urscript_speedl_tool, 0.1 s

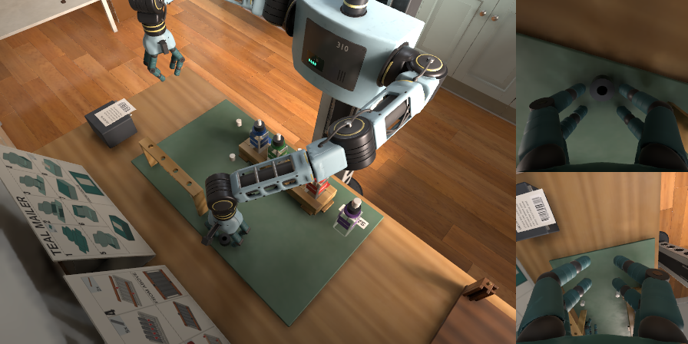R -275 634 806, 0 100 0, 84 0 54, 30, tips 18 -23 131, 19 23 131, -19 23 131, -19 -23 131. L -78 833 364, 0 100 0, -87 0 50, 44, tips 18 30 131, 19 -30 131, -19 -30 132, -19 30 131. Base. Camera 1659, 0 83 56, 100 -1 0

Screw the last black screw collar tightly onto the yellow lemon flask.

speedl(in_tool([0.000, 0.000, 0.000, 0.00, 0.00, 0.00]), a=5) # right
rq_move(186) # right
set_thumb([0.000, 0.000, 0.000]) # right
set_index([0.000, 0.000, 0.000]) # right
set_middle([0.000, 0.000, 0.000]) # right
set_ring([0.000, 0.000, 0.000]) # right
speedl(in_tool([0.000, 0.000, 0.000, 0.00, 0.00, 0.00]), a=5) # left
rq_move(184) # left
set_thumb([0.000, -0.060, 0.000]) # left
set_index([0.000, 0.061, 0.000]) # left
set_middle([0.000, 0.061, 0.000]) # left
set_ring([0.000, -0.061, 0.000]) # left
set_base([0.000, 0.000, 0.00])
